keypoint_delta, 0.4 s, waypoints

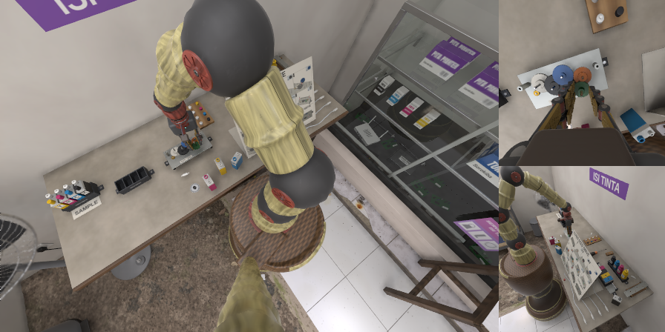R -253 712 417, 1 100 0, 94 -1 33, 30. Base. Camera 1650, -1 92 39, 100 1 0

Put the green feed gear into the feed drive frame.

R502459501470499495519500514 B500500500
